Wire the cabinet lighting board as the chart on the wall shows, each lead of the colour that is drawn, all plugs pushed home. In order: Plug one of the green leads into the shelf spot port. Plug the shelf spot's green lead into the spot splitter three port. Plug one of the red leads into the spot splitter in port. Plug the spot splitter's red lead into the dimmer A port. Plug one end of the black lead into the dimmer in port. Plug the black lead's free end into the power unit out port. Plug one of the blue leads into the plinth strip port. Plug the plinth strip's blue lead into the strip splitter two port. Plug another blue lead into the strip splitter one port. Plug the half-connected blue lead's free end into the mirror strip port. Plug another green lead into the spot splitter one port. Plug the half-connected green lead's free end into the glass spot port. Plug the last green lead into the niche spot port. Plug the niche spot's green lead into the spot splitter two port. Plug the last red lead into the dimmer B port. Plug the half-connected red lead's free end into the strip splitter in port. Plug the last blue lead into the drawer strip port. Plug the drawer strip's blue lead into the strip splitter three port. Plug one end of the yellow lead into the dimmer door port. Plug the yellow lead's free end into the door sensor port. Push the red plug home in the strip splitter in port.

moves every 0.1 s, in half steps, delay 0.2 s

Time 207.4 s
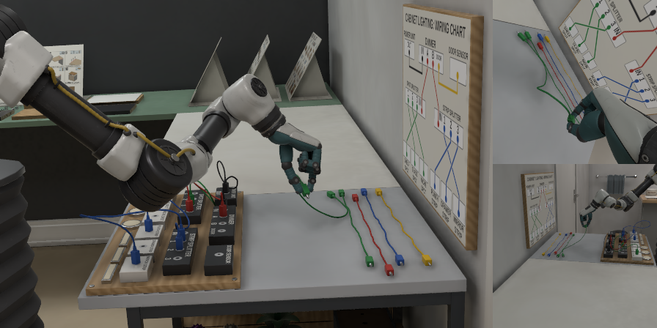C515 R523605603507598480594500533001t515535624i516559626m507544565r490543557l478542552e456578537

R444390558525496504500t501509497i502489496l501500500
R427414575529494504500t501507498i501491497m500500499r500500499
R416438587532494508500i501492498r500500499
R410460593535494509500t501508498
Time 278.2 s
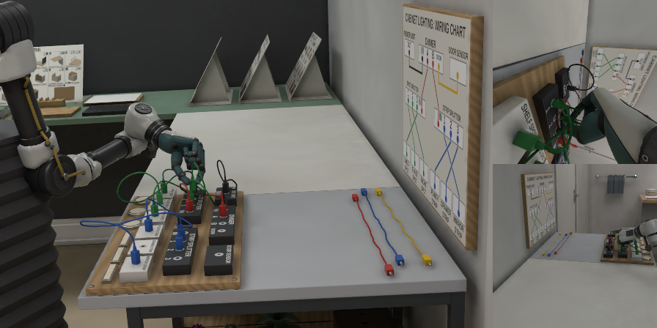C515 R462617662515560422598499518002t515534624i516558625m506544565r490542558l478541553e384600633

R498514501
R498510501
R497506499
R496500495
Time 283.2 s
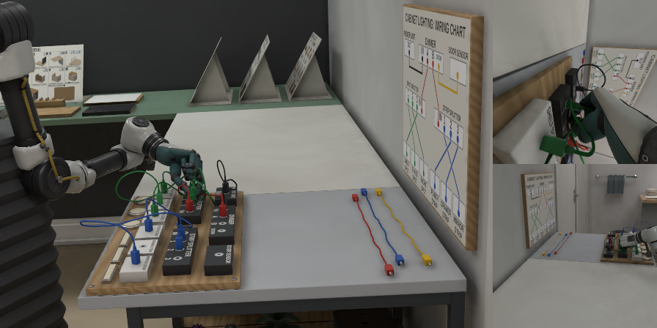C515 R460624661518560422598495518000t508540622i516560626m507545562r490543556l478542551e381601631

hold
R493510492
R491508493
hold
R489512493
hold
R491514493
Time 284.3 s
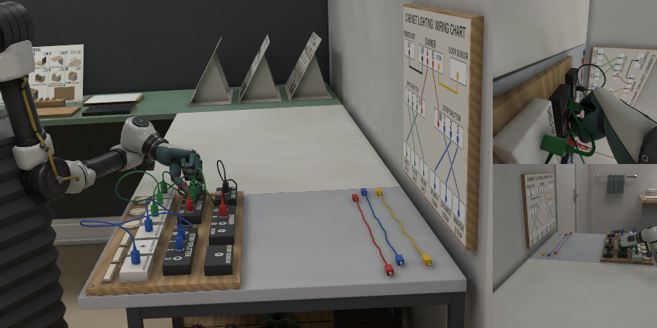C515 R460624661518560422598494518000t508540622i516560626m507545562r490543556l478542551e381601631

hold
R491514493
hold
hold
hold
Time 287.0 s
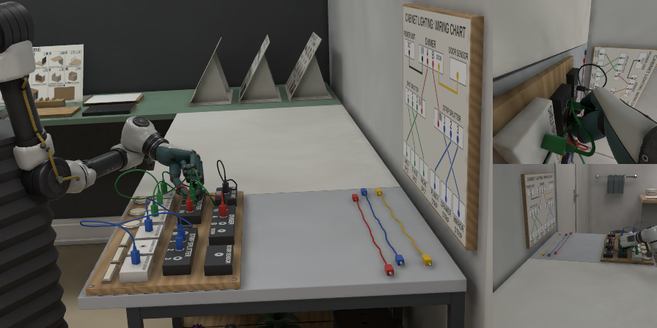C515 R460624661517560422598496518003t514535624i516561626m507543570r490540562l478540557e381601631

R500494500i500500499r500500501
R501484497i500499500m500500501
R502472495t499505500i500495500
R504466494i501496501
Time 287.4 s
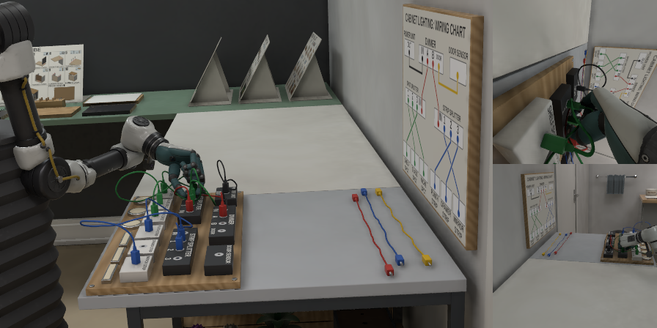C515 R460624661516560422598496518010t516529625i515564625m506543574r490540565l479539560e381601631

R504464494t499506500i501495500
Rt500505500i501494500
R499488498t499505500i500494500
Rt499505500i500494500
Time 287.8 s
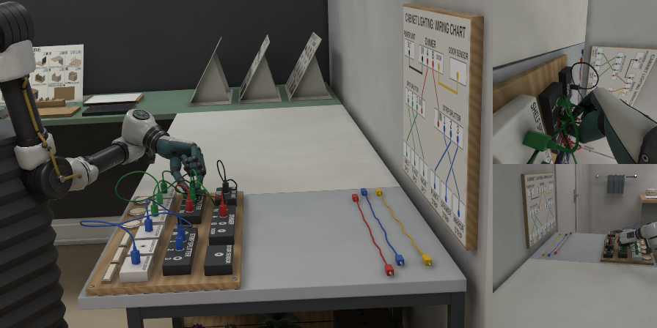C515 R461619660517560422598496518003t515533625i516559626m506543574r490540566l479539560e382601631

Rt500506499i501495499
Rt500504499i501495499
Rt501510497i502489497m500500499r500501499l500500499
R498502501t501514495i502484494m500500497r500500497l500500497
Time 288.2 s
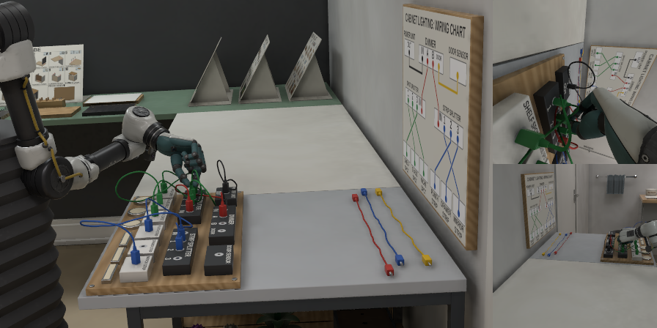C515 R461617660517560422598496518000t515537625i516554626m506543574r490540566l479539560e383601631

R496504499t502516494i503482493l501500497
R496506499m500500497r500500497
R493508498t502518493i503481492m500500497r500500497l501501497
R493510498t502519493i502479491m500500497
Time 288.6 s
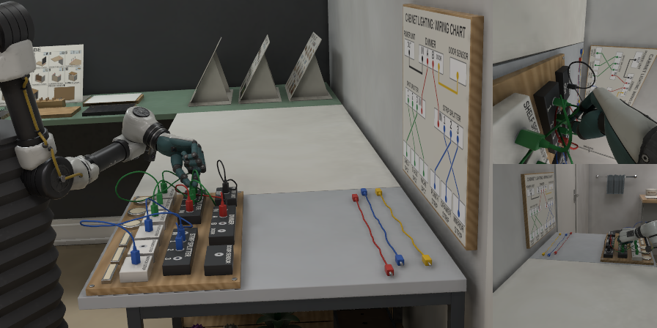C515 R461618660517560422598496518000t515538625i516553626m506543572r490540563l479539557e383601631

R493512498t503520492m500500497r500500497l500500498
R493512498i501478490m500500497r500501497l500500498
R493514498m500500497l500500498
R493516498
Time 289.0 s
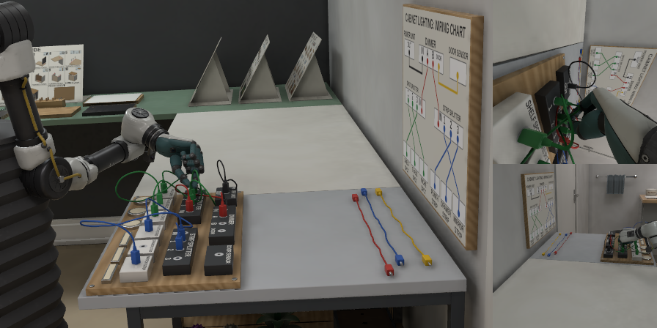C515 R461618660517560422598495518000t513540624i519554627m506544568r490540560l479540554e382601631

R492514496t505519493m500501497r500501498l500501499
R492514496
hold
Rr499501499l500501499
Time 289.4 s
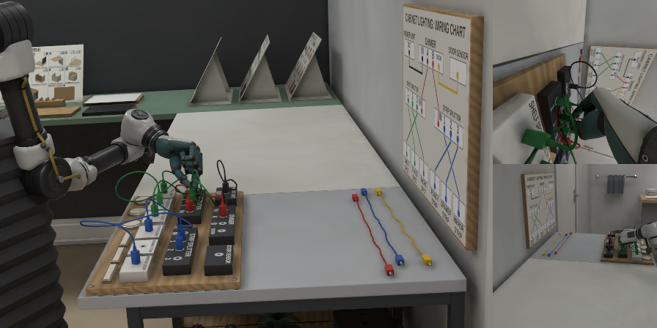C515 R461619660517560422598495518000t511541624i516555626m506544565r490541557l479540552e382601631

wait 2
R495510498
R495508498
hold
R496510499
R496512499
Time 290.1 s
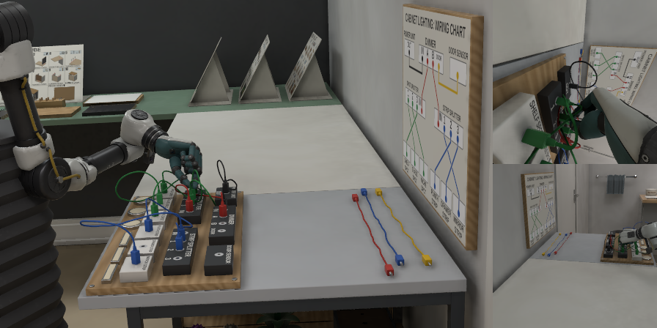C515 R460619660517560422598495518000t511541623i516556627m506545563r490542556l478541551e382601631

R497514497
hold
R494514496
hold
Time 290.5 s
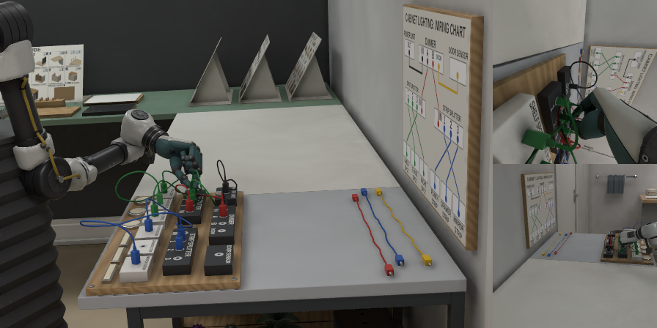C515 R461619660518560422598495518000t511541624i516555627m506545563r490542556l478541551e382601631

R492514496
hold
R495514498
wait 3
R496504499t506515495i504479492r500501501
R498498501t505504498i502491496m500500502r500499502l500499501
R499496503t505491500i500505498m500499507r500499505l501498506
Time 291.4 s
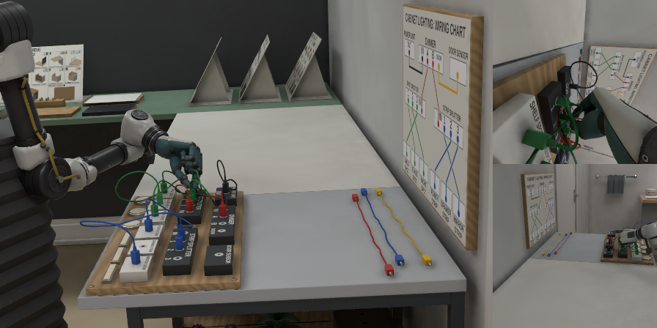C515 R461619660518560422598495518000t511541623i516556627m506545563r490542556l478541551e382601631

Rt504488501i499510499r500498509l501498507
Rt503488501i499511499m500500504r500499507l501499506
R496496501m500500502r500500504
Rt500498500i500502500m500500502l500500502
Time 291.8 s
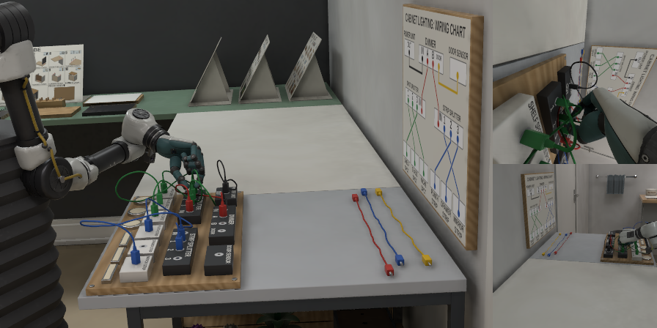C515 R461619660517560422598496518006t515532624i516562625m506544570r490540563l479539557e382601631

R497492503m500500502r500500501l500500501
R493474517m500500502
R492446532m500500502
R496410529500498500500m500500502
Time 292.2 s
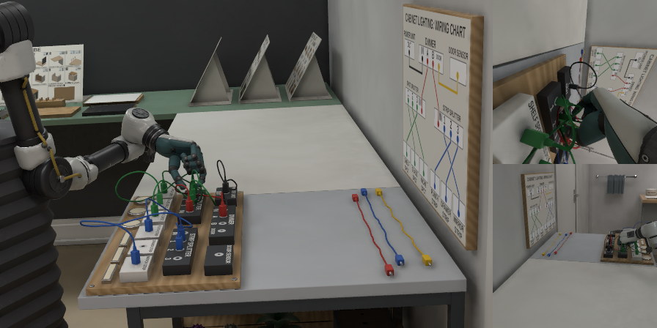C515 R460618660517560422598496518012t515528624i516566625m506544572r490540566l479539560e382601631

R507382513500496500500
R519368489499494496500m500500501
R536368470499494492500
R558390448498494488500
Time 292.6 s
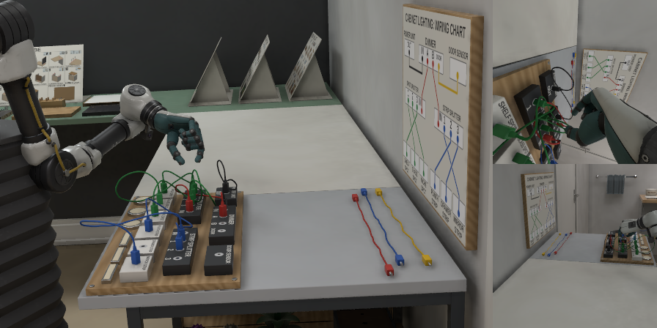C515 R461601665518560422598496520012t515528624i516566625m506543574r490540566l479539560e383599638

R577416430497494484500
R592444418494496483500
R599462414492496484500
R603476413489498487500
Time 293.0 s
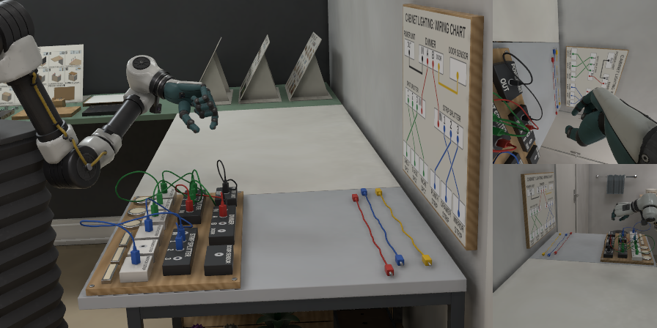C515 R473582654526558422596489524012t515528624i516566625m506543574r490540566l479539560e397598634

R605484412489500493500
R606492411489506500500
R606496411492510507500
R605500412498514513500
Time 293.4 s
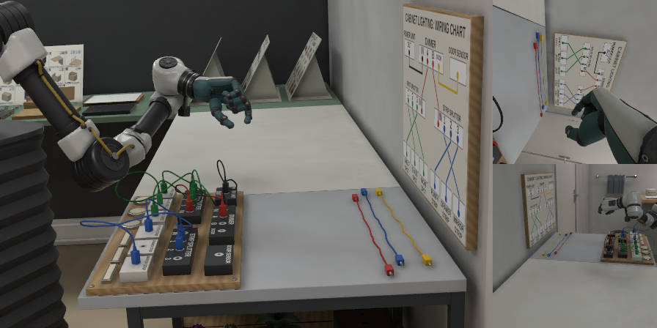C515 R494578637530551419595484525012t515528624i516566625m506543574r490540566l479539560e417591613

R599504414505516520500
R594510411512518523500
R588520413518520526500
R586538414522516520500
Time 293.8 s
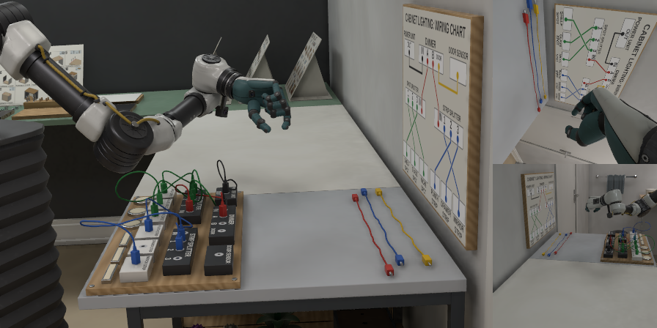C515 R513579620517552416598494516012t515528624i516566625m506543574r490540566l479539560e434576597

R580560421524508513500
R567586432523502505500
R549602447522500501500
R533604463518500498500
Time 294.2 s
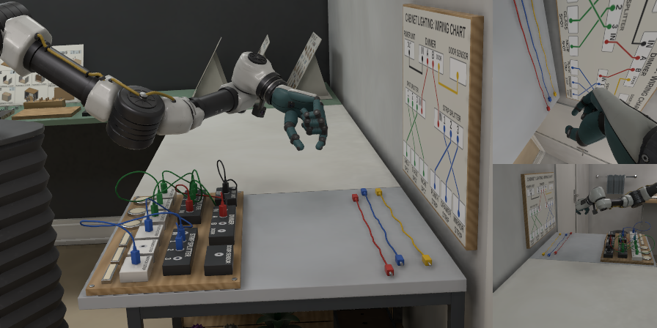C515 R529587604503564423600505507012t515528624i516566625m506543574r490540566l479539560e442563590

R523590475511500496500
R511558488
hold
R497504503502500499500
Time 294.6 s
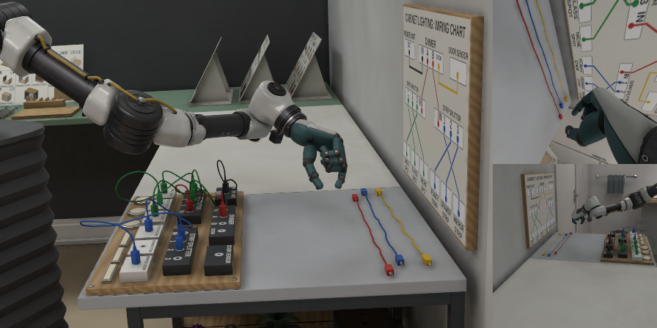C515 R536606597502571430600503507012t515528624i516566625m506543574r490540566l479539560e440565590

hold
hold
hold
hold
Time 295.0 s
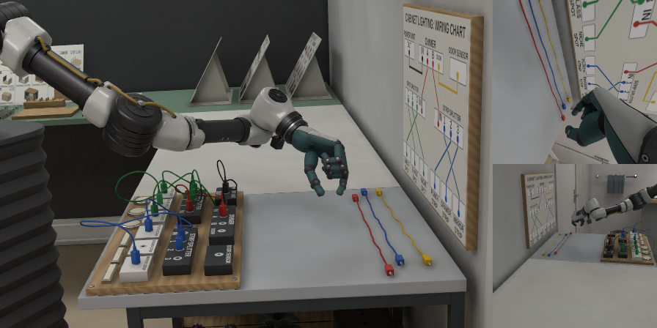C515 R536608598503572430600503507012t515528624i516566625m506543574r490540566l479539560e440567591

hold
B498496500
B495489500
R499498496 B492481501
B490474501
B488468501
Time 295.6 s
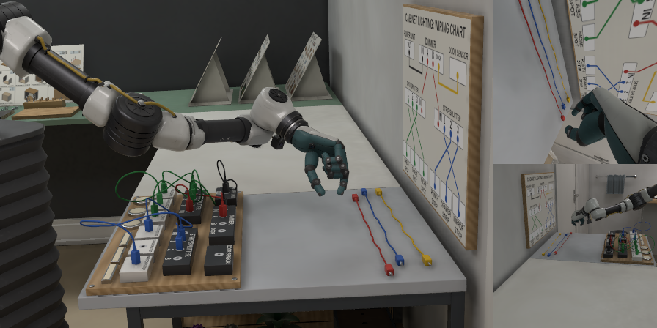C515 R537607597503571430600503507012t515528624i516566625m506543574r490540566l479539560e441567590

B486466501
B486466501
B487468501
B488471501
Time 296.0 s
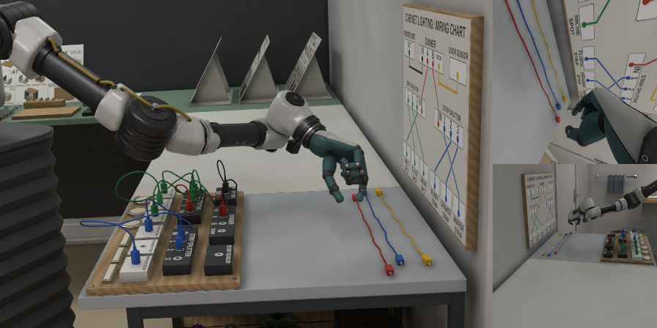C515 R546608586503572430600503507012t515528624i516566625m506543574r490540566l479539560e449567579

B490477501
B493484500
B497492500
hold
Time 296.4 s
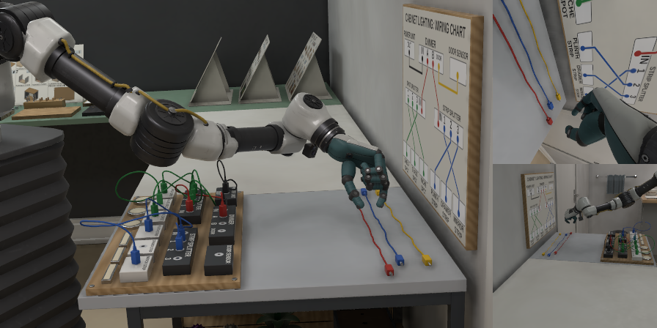C515 R553608576503572430600503507012t515528624i516566625m506543574r490540566l479539560e457567569

hold
hold
hold
hold
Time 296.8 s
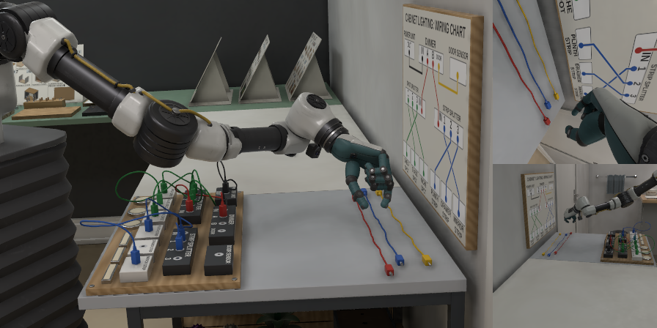C515 R554608574503572430600503507012t515528624i516566625m506543574r490540566l479539560e458567567

hold
hold
hold
R505506485497504497500
